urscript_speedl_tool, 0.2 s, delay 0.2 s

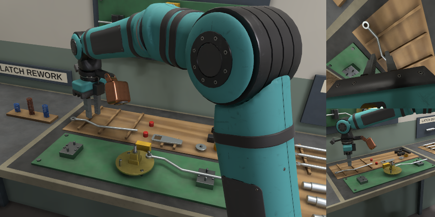R -211 419 782, 0 100 0, 58 0 81, 26. Camera 480, 2 45 89, 100 -5 0

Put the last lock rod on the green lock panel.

speedl(in_tool([0.000, 0.000, 0.103, 0.00, 0.00, 0.00]), a=5)
rq_move(194)
